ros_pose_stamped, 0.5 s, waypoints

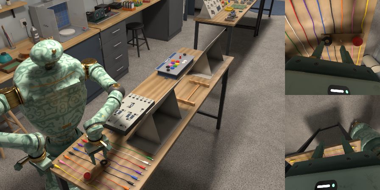R 545 -255 92, 0 0 -100, -96 -28 0, 53. L 586 -6 61, -2 0 -100, -2 -100 0, 52. Base. Camera 1447 -353 1035, -67 49 -56, 62 79 -5
right_pose: {position: {x: 0.5448, y: -0.2553, z: 0.0918}, orientation: {x: -0.800, y: 0.599, z: -0.001, w: 0.000}}
right_gripper: {position: 0.0525}
left_pose: {position: {x: 0.5860, y: -0.0062, z: 0.0605}, orientation: {x: -1.000, y: 0.012, z: 0.010, w: 0.001}}
left_gripper: {position: 0.0519}
base: {forward: 0.0000, left: 0.0000, turn_left: 0.000}

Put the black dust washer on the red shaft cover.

right_pose: {position: {x: 0.5447, y: -0.2544, z: 0.0921}, orientation: {x: -0.800, y: 0.599, z: -0.001, w: 0.000}}
left_pose: {position: {x: 0.5900, y: -0.0142, z: 0.0550}, orientation: {x: -1.000, y: 0.012, z: 0.004, w: -0.002}}
base: {forward: 0.0001, left: -0.0001, turn_left: 0.000}
